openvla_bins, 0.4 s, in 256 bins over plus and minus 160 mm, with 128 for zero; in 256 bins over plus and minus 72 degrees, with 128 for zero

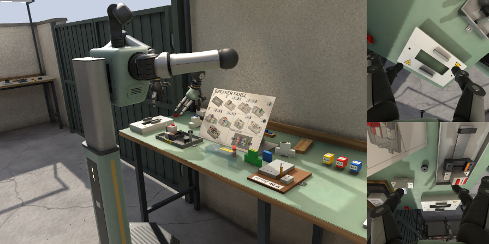R 46 -66 1740, -16 85 50, -74 23 -63, 104, tips 0 -62 145, 23 102 129, 0 60 147, -23 102 129. L -164 -119 1930, 7 95 30, -31 31 -90, 104, tips 0 61 145, 23 -99 133, 0 -60 146, -23 -102 129. Base. Camera 603, -6 -95 -29

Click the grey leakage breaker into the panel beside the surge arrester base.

128 128 128 128 128 128 211 128 128 128 128 128 128 128 128 128 128 128 128 128 128 128 128 128 128 211 128 128 128 128 128 128 128 128 128 128 128 128 133 123 134
